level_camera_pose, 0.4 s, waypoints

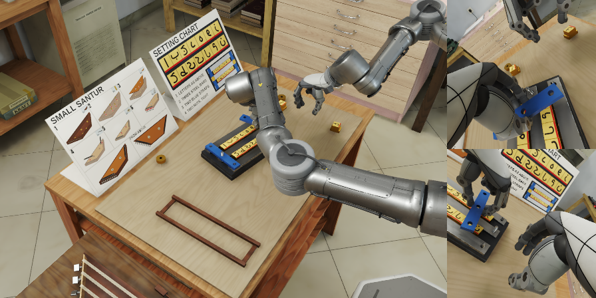R 274 880 1101, 0 100 0, -68 0 73, 40, tips 14 23 134, 26 79 136, 7 79 135, -11 43 71. L 115 925 1079, 1 100 0, -52 1 -86, 20, tips 16 -34 133, 26 -71 135, 6 -71 135, -11 -47 60. Base. Camera 1843, 0 70 72, 100 0 0
R568720525500600500432500573040t500500500i500500500m500500500r500500500 L529731520501600500448501414020t500500500i500500500m500500500r500500500 B500500500

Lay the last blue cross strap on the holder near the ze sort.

R569720525500600500432500573041 L540732532501600501427501431005t502476490i498512496m500513495
